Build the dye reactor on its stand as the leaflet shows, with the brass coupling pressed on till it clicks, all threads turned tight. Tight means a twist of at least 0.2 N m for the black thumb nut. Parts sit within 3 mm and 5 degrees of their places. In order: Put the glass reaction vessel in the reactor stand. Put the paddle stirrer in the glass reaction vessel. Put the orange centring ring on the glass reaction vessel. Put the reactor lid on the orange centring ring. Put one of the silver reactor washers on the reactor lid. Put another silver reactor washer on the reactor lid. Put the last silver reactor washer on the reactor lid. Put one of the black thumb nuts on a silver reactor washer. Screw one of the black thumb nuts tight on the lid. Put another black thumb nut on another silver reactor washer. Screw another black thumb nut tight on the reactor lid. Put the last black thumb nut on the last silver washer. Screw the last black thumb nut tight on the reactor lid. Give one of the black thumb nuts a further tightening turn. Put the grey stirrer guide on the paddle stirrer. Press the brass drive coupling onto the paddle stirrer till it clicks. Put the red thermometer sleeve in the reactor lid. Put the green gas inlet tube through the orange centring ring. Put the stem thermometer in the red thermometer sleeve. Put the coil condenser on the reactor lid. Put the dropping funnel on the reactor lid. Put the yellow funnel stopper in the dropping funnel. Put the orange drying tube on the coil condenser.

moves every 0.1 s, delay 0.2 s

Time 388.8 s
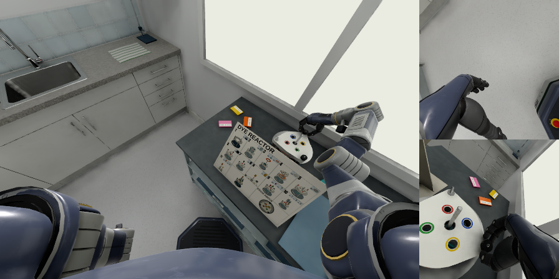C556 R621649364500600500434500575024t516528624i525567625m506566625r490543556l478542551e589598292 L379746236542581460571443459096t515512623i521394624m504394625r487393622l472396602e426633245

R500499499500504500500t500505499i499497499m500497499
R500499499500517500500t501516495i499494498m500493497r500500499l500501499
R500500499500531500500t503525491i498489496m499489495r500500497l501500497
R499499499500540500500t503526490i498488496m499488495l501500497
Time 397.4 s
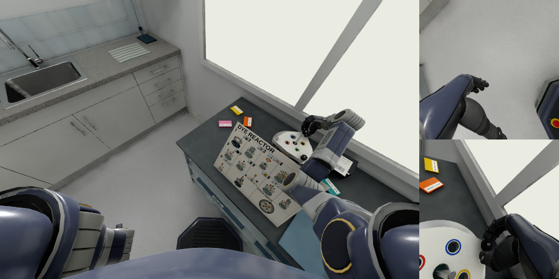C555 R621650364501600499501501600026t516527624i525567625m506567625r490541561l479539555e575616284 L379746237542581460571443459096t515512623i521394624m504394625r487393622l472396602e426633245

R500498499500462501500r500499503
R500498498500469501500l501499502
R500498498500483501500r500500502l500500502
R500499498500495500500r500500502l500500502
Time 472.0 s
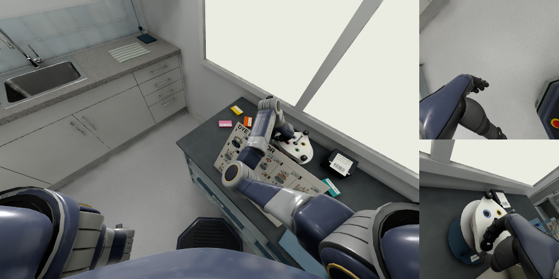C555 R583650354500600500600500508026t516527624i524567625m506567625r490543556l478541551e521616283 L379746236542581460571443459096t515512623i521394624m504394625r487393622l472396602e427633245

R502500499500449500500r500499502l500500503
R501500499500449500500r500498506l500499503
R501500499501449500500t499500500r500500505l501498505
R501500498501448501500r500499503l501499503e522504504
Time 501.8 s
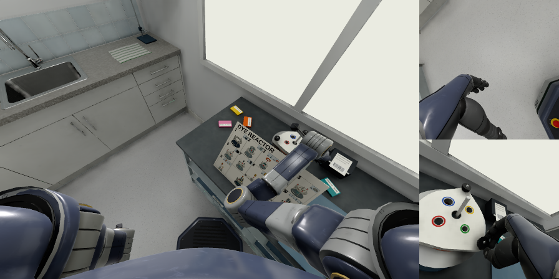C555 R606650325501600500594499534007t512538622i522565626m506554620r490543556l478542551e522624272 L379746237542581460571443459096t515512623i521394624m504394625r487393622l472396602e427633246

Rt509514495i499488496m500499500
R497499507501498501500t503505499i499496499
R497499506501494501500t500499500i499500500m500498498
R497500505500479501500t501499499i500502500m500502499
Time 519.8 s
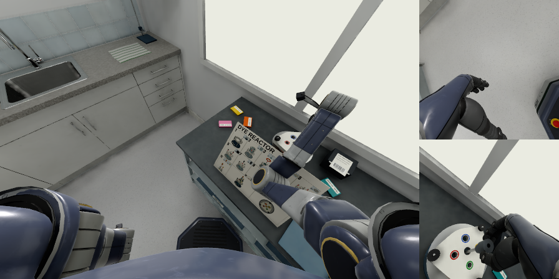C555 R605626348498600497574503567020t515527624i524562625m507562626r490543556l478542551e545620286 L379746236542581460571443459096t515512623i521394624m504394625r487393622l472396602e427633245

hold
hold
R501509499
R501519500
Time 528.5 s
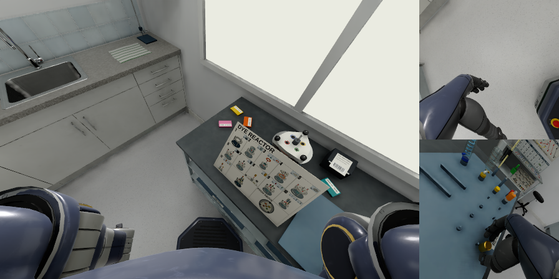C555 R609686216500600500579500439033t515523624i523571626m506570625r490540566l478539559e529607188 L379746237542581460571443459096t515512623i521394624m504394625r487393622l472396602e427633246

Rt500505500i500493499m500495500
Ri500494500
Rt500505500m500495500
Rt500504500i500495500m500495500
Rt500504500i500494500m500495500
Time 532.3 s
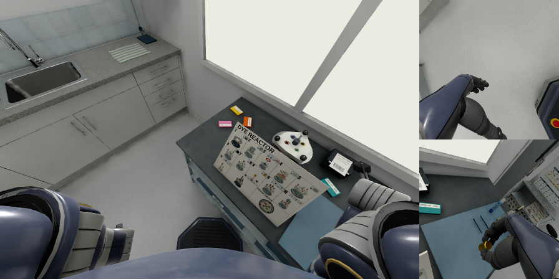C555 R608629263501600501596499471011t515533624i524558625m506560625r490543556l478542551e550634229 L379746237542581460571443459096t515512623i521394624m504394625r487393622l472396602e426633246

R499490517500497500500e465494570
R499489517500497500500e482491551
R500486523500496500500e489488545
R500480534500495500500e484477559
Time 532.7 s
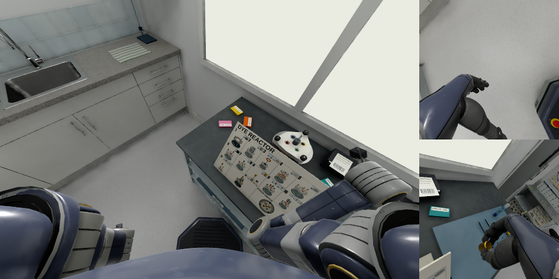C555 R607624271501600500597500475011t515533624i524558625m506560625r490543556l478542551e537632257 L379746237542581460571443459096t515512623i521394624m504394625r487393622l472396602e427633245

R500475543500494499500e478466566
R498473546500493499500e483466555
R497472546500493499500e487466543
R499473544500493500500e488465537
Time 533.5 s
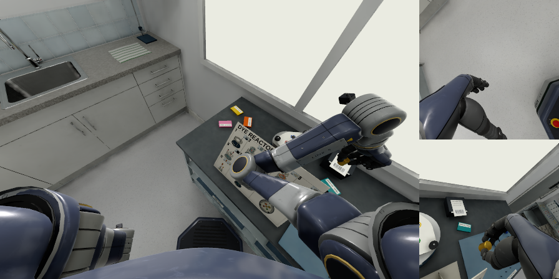C555 R606603307501600500600499494011t515533624i524558625m506560625r490543556l478542551e527606297 L379746237542581460571443459096t515512623i521394624m504394625r487393622l472396602e426633245

R498475546501492500500e503475518
R498478546501492500500e503476516
R498487546501491499500e503482511
R499503546501488499500e502493504
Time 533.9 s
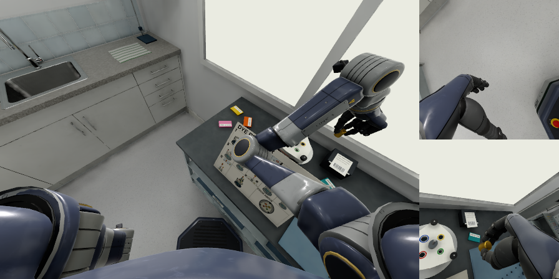C556 R605592328501600500600499506011t515533624i524558625m506560625r490543556l478542551e528594305 L379746236542581460571443459096t515512623i521394624m504394625r487393622l472396602e427633245

R499521540501487500500
R499538527501489500500
R500549513501490500500
R501553504501491500500e501537476
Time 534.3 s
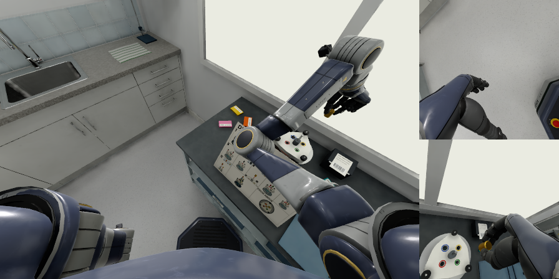C556 R604596347502600501597498522011t515533624i524558625m506560625r490543556l478542551e529596304 L379746236542581460571443459096t515512623i521394624m504394625r487393622l472396602e426633245

R501552499501493500500
R501547497501494500500
R500538498501495500500
R500527499500497500500
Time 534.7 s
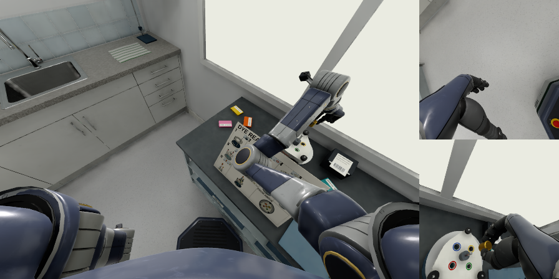C556 R604618349501600501594498534011t515533624i524558625m506560625r490543556l478542551e529610294 L379746236542581460571443459096t515512623i521394624m504394625r487393622l472396602e427633245

R500515499500498500500
R501506499
R501501498
hold
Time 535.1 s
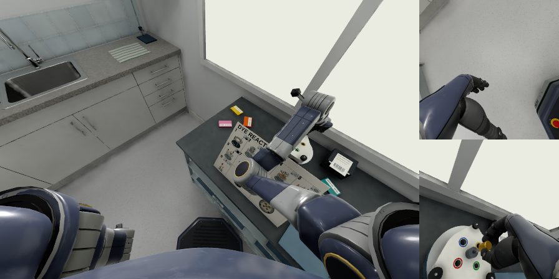C556 R604629349502600502592498539011t515533624i524558625m506560625r490543556l478542551e529614290 L379746236542581460571443459096t515512623i521394624m504394625r487393622l472396602e427633245

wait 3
R500499498
hold
hold
R501499499
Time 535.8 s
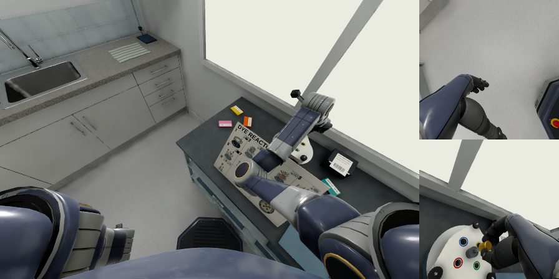C556 R604629349502600502592498538011t515533624i524558625m506560625r490543556l478542551e529614290 L379746236542581460571443459096t515512623i521394624m504394625r487393622l472396602e427633245

hold
Rt502517494i497490496m500490495
R501500499499500500500t503527489i496485494m500486493
R501501499498500501500t504528488m500485492
R501503499m500486493
R501505499m499486493
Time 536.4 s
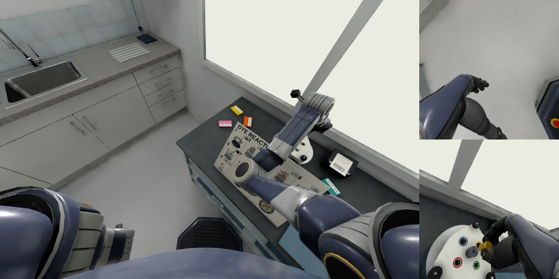C555 R604629349501600500592499539011t515533624i523558625m506560625r490543556l478542551e530614290 L379746236542581460571443459096t515512623i521394624m504394625r487393622l472396602e427633245

R501506499t503528488
R500507499
R500509499
R501511499
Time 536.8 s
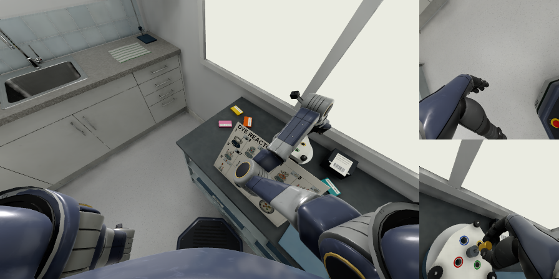C555 R604631349501600500592499538010t516533624i522558625m506559625r490543556l478542551e530614290 L379746237542581460571443459096t515512623i521394624m504394625r487393622l472396602e427633245

R501511499
R501513499
R501512499
hold
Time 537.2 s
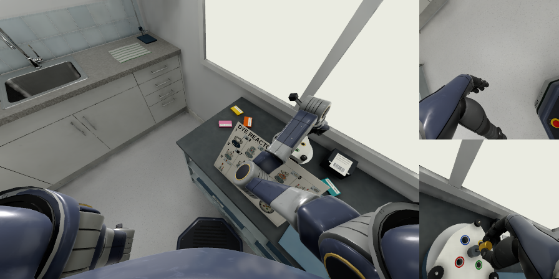C555 R605634350501600500592498538010t516533623i522558625m506559624r490543556l478542551e531616289 L379746237542581460571443459096t515512623i521394624m504394625r487393622l472396602e427633246

hold
R501505499
R501501499
R501498499
R501496499
R501497498
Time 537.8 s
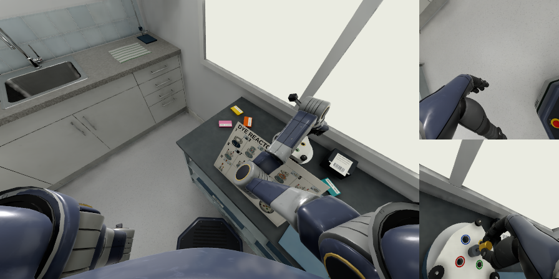C555 R604633349501600500592499539010t516533624i522558625m506559624r490543556l478542551e530615289 L379746237542581460571443459096t515512623i521394624m504394625r487393622l472396602e427633246

R501500498
R500501498
Rt502528488
hold
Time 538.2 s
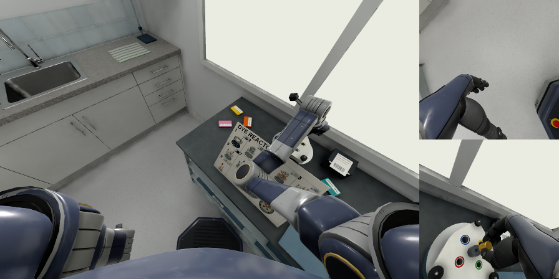C556 R605633349501600500592499539010t516533624i522558625m506559625r490543556l478542551e530615289 L379746236542581460571443459096t515512623i521394624m504394625r487393622l472396602e427633245

hold
hold
Rt501514495i499493497m500493497
Rt501500500i500499500m500499500
Rt500499500i500501500m500501500
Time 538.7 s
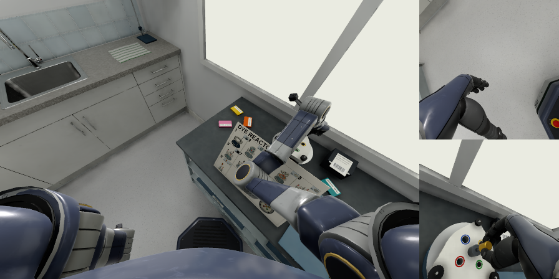C556 R604633349501600500592499538011t515533624i523558625m506560625r490543556l478542551e530615288 L379746236542581460571443459096t515512623i521394624m504394625r487393622l472396602e427633245

Rt500498500i500503500m500503500
Rt500497500i499504500m500504500
Rt500493500i500509500m500508500r500499502l500499501
Rt500492500i500510500m500508500r500496504l501497503
Rt500494500i501507500r500499505l501498505
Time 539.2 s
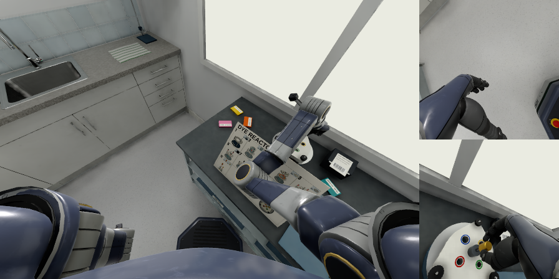C556 R604633349501600500592499539019t515529624i522562625m506564625r490543556l478542551e530615289 L379746236542581460571443459096t515512623i521394624m504394625r487393622l472396602e427633245

Rr500499503
Rr500501504
Rl500501503
Rr500501503
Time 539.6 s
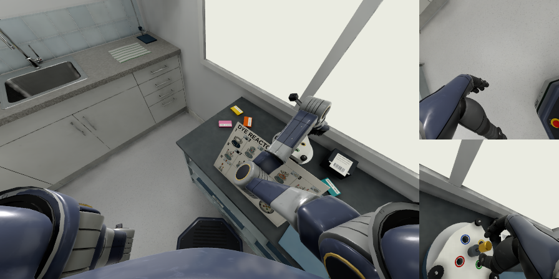C555 R604633349501600500592499539033t515522624i523570625m506571625r490541561l478539555e530615289 L379746236542581460571443459096t515512623i521394624m504394625r487393622l472396602e427633245

R501495496r500500502l500500502
R503487491500502500500l500500501
R507488480500504500500r500499501e497498500
R511499465500504500500r500499501l501500501e498507490
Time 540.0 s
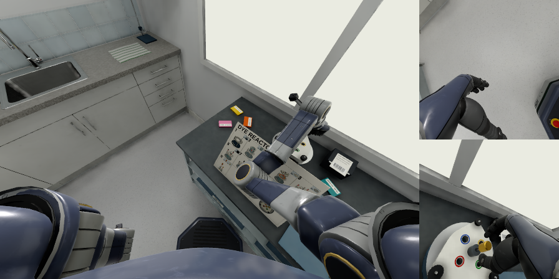C556 R605632348501600500592499538033t515522624i523570625m506571625r490542564l478540558e530615289 L379746236542581460571443459096t515512623i521394624m504394625r487393622l472396602e427633245

R514508453500505500500
R517510447500505500500r500499501
R517510446500505500500l500499501
R517511447500506500500
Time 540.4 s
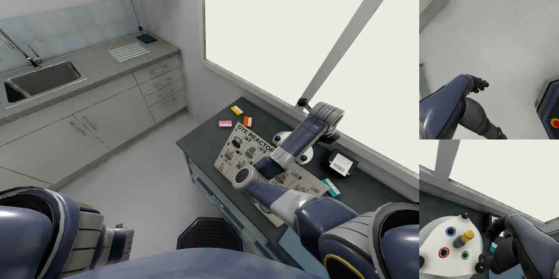C556 R609632332501600500595499531033t515522624i523570625m506571625r490541565l479540559e530621282 L379746236542581460571443459096t515512623i521394624m504394625r487393622l472396602e427633245

R517511447500506500500
R516511447500505501500e507513474
R516511447499505501500e507512474
R516511447499506500500e509513470
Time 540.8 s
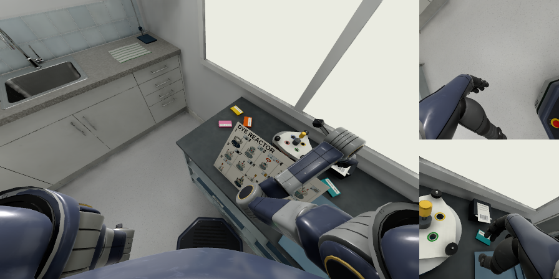C555 R616637309501600500597499523033t515522624i523570625m506571625r490540566l479539560e533628269 L379746237542581460571443459096t515512623i521394624m504394625r487393622l472396602e426633245

R517512447500506500500e510512465
R516512447500505500500e511510461
R517510446500505500500e504505475
R517510446500506500500e497500498
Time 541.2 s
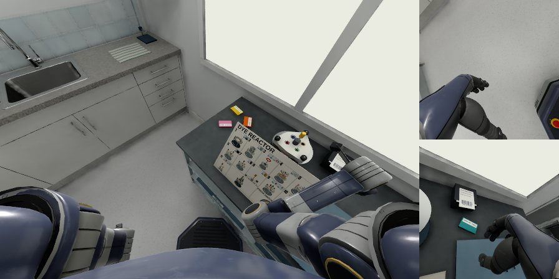C555 R623642286501600500599499515033t515522624i523570625m506571625r490540566l479539560e537633254 L379746237542581460571443459096t515512623i521394624m504394625r487393622l472396602e427633245

R516511447500506500500
R515512447499505500500
R516511446499506500500
R517511446500506500500
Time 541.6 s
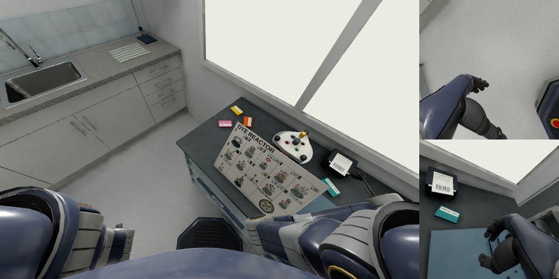C555 R630647263501600500600499507033t515522624i523570625m506571625r490540566l479539560e537633254 L379746237542581460571443459096t515512623i521394624m504394625r487393622l472396602e427633246

R517511447500505500500
R516512447500505500500
R516512447500506500500
R516511447500506500500
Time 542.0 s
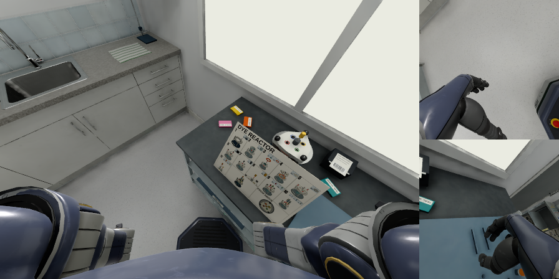C555 R637652240500600500600500500033t515522624i523570625m506571625r490540566l479539560e543635245 L379746237542581460571443459096t515512623i521394624m504394625r487393622l472396602e427633246

R516510447500506500500e511497466
R516511447500506500500e511496469
R517511449500505499500e510493464
R516511448499505499500e508490460
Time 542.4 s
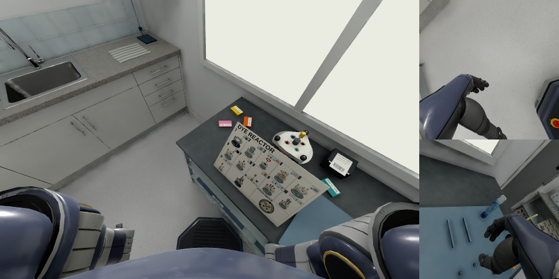C555 R644657217500600500600500491034t515522624i523571625m506571625r490540566l479539560e548634229 L379746237542581460571443459096t515512623i521394624m504394625r487393622l472396602e426633246

R515511447499506500500e509488463
R516511448500506500500e511485463
R516511448500505499500e511482463
R516511448500505499500e513482468
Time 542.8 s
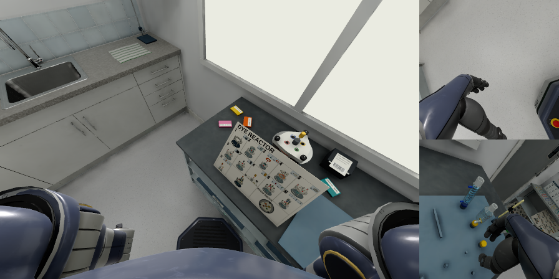C555 R651662194500600500598500482034t515522624i523571625m506571625r490540566l479539560e553628211 L379746237542581460571443459096t515512623i521394624m504394625r487393622l472396602e426633246

R514516454500506500500e514485477
R511525465499506500500e511486481
R507528478499504499500
R503524490499503499500
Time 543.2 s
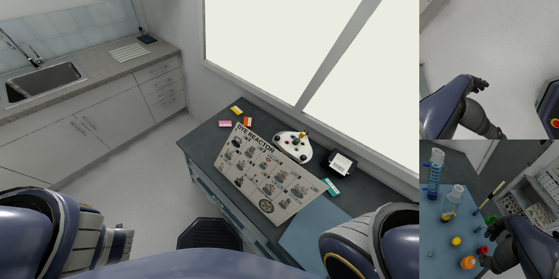C555 R657668172500600501597501474034t515522624i523571625m506571625r490540566l479539560e559620199 L379746237542581460571443459096t515512623i521394624m504394625r487393622l472396602e426633246

R500516499
R499507502
R499502502500500500500
hold
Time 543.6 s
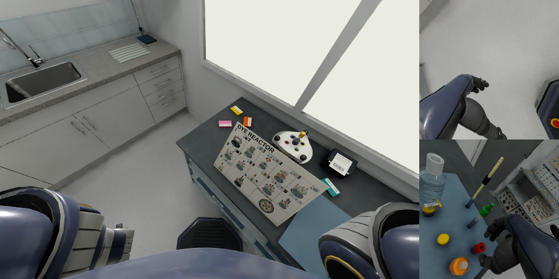C555 R658677168500600500596500470034t515522624i523571625m506571625r490540566l479539560e560620199 L379746237542581460571443459096t515512623i521394624m504394625r487393622l472396602e426633246

R500500500
R501503500
R501509500
R501513501
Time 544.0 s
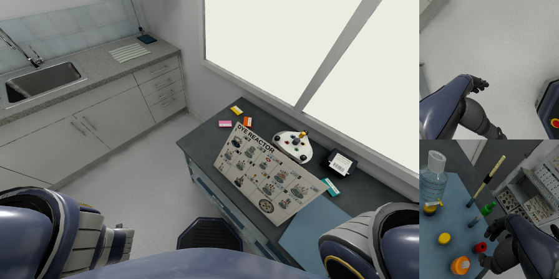C555 R659678168500600500595500470034t515522624i523571625m506571625r490540566l479539560e560620199 L379746237542581460571443459096t515512623i521394624m504394625r487393622l472396602e426633246

R500512501
R500508501
R500504500
hold
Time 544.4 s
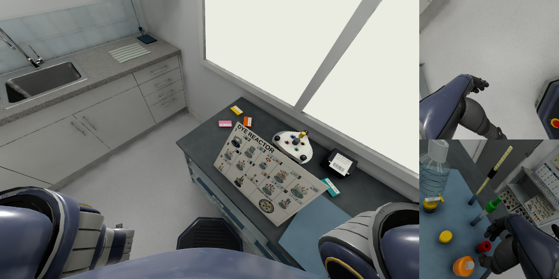C555 R659683168500600500596500470034t515522624i523571625m506571625r490540566l479539560e561620200 L379746237542581460571443459096t515512623i521394624m504394625r487393622l472396602e426633246

hold
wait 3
R499500502
hold
R500500501
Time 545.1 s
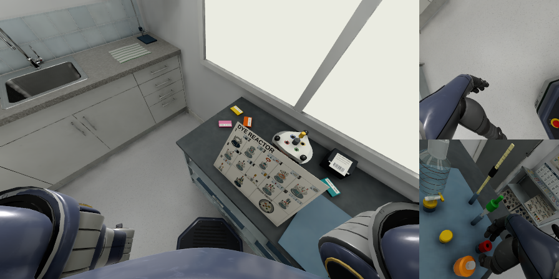C555 R659683168500600500596500470034t515522624i523571625m506571625r490540566l479539560e561620200 L379746237542581460571443459096t515512623i521394624m504394625r487393622l472396602e426633246

hold
hold
Rt500503500i501497500m501496500
Rt500504500i501496500
Ri500496500m500496500
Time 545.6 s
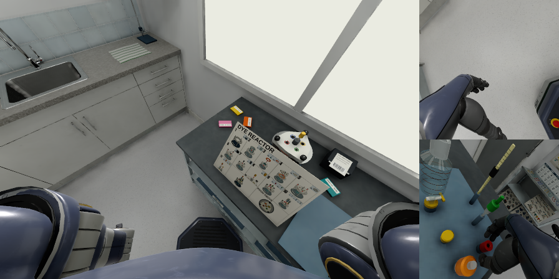C555 R659683168500600500596500470032t515523624i523570625m506570625r490540566l479539560e561620200 L379746237542581460571443459096t515512623i521394624m504394625r487393622l472396602e426633246

Rt500503500i500495500m500495500
Rt500503500i500495500
Ri500495500m500495500
Rt499503500i500495500m500495500
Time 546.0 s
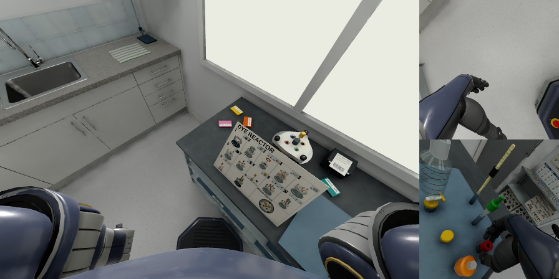C555 R659683168500600500596500470022t516527624i524564625m506564625r490540566l479539560e561620200 L379746237542581460571443459096t515512623i521394624m504394625r487393622l472396602e426633246

Rt499503500i500495500m500495500
Rt500503500i500495500m499500500
Rt500499500i500495500m500501500
Ri500495500
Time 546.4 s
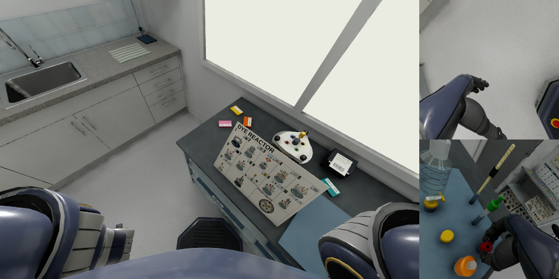C555 R659683168500600500596500470016t515529624i524558625m506561626r490540566l479539560e561620200 L379746237542581460571443459096t515512623i521394624m504394625r487393622l472396602e426633246

Rt500506499i499498499m500496499l500500499
Rt501512498i498496498m500493498r500500497l501500497
Rt501509498i499498498m500495498
R500498500t501509498i499496498m500495498r500500497l501501497
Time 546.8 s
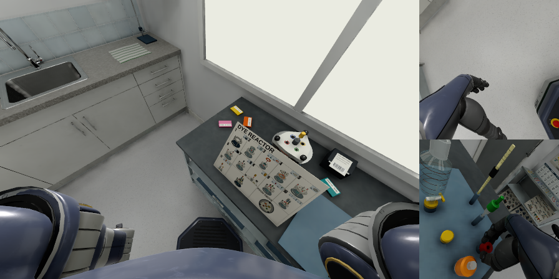C555 R659683168500600500596500470014t515529624i524556625m506560625r490540565l479539559e561620200 L379746237542581460571443459096t515512623i521394624m504394625r487393622l472396602e426633246

R500491500t501510497i499495498m499494497r500500497l501500497
R500484500t500511497i499494498r500500497
R499483500t500512497m500493497r500500497l500500498
R500485501i499494498r500500497l500500498
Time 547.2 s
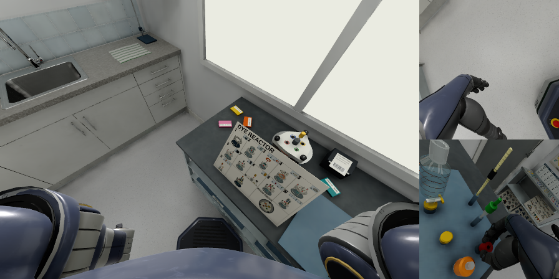C555 R659679168500600500596500470013t515530624i524556625m506560625r490540561l480539555e560620199 L379746237542581460571443459096t515512623i521394624m504394625r487393622l472396602e426633246

R500491501t501513496l500501498
Rr500501498l500501498
Rt501514496m499492497
Rr499501499l500501499
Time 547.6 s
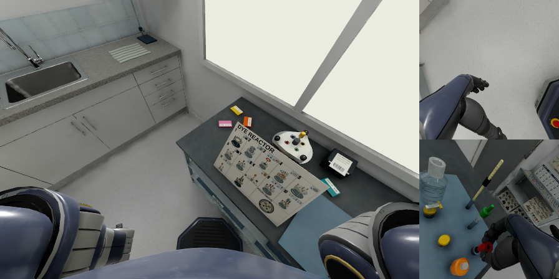C555 R659675168500600500596500470013t515530624i524556625m507560625r491540558l479540553e560620198 L379746237542581460571443459096t515512623i521394624m504394625r487393622l472396602e426633246

R500498500i499494498r499501499l500501499
R499489501t501514496
R498478503500501500500t501515496r500501499l500501499
R494468510m500491496r500501499e493503502
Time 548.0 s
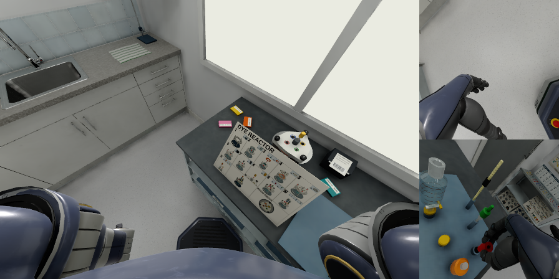C555 R658674168500600500596500470012t515530624i524556625m506560625r490541557l478541551e559619198 L379746237542581460571443459096t515512623i521394624m504394625r487393622l472396602e426633246

R488462519500502501500i498493498
R480467531500504501500t501516495m499490496r500502499
R474477541500505501500
R471486546500505501500i498493497e480521535
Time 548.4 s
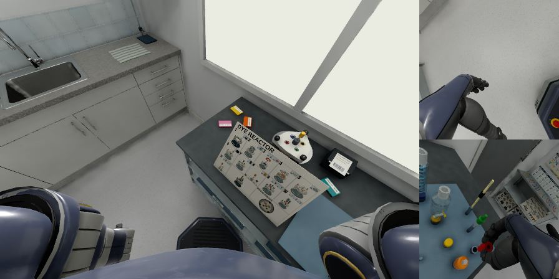C555 R652658179500600500594500466012t515530624i524556625m506560625r490543556l478542551e554622201 L379746237542581460571443459096t515512623i521394624m504394625r487393622l472396602e426633246

R471490548500506501500e482521543
R471491548500506501500e484519548
R472491548500505501500e487517555
R474491547500505501500e491513564
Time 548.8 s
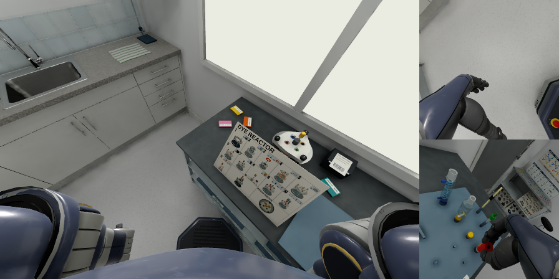C555 R641654196500600499591500459012t515530624i523556625m506560625r490543556l478542551e546631219 L379746237542581460571443459096t515512623i521394624m504394625r487393622l472396602e426633246

R477491547500504501500e497507577
R480490549500504501500
R480490552500504502500
R481490553500503502500
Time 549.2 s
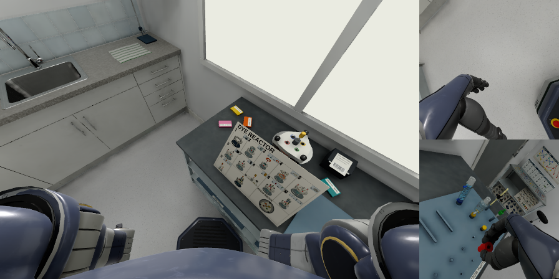C555 R631649217500600499588500452012t515530624i523556625m506560625r490543556l478542551e544634253 L379746237542581460571443459096t515512623i521394624m504394625r487393622l472396602e427633246

R483490553500503501500t500516495i499494498
R486490553500503501500e476482532
R489489553500502501500
R493489553500501501500
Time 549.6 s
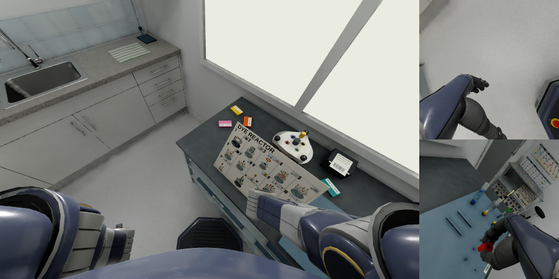C555 R624644240499600499585500448012t515531624i524556625m506560626r490543556l478542551e535626275 L379746237542581460571443459096t515512623i521394624m504394625r487393622l472396602e427633245

R495489554500501501500
R495489554500502501500
R495490554500502501500
R494491553500503501500
